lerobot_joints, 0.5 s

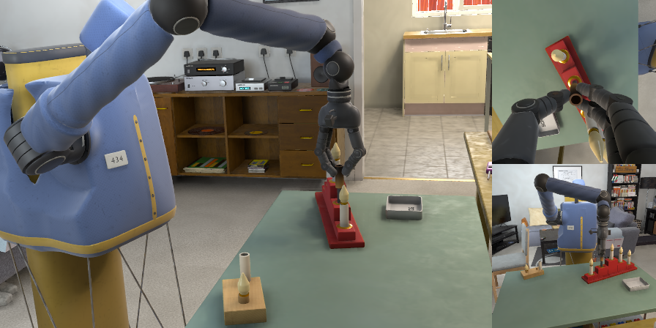R joints 127 -2 -109 89 -70 37 -1, 696 226 174, 0 0 -100, -100 -6 0, 8, tips 0 -17 176, 15 13 178, -15 14 177. Torso joints 463. Camera 1394 -1181 615, -56 79 -26, 82 57 -6
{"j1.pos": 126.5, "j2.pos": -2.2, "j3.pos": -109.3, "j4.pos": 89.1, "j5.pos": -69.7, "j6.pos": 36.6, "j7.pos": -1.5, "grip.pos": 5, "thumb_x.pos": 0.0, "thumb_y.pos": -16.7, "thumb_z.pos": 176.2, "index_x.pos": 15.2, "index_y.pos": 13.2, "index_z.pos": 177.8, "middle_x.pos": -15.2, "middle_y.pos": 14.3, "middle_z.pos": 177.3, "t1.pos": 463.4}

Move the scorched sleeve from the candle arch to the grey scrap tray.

{"j1.pos": 132.4, "j2.pos": -4.0, "j3.pos": -115.7, "j4.pos": 89.8, "j5.pos": -61.1, "j6.pos": 42.2, "j7.pos": -46.7, "grip.pos": 0, "thumb_x.pos": 0.0, "thumb_y.pos": -0.3, "thumb_z.pos": 168.8, "index_x.pos": 15.2, "index_y.pos": -1.3, "index_z.pos": 171.3, "middle_x.pos": -15.2, "middle_y.pos": 2.3, "middle_z.pos": 172.4, "t1.pos": 463.6}
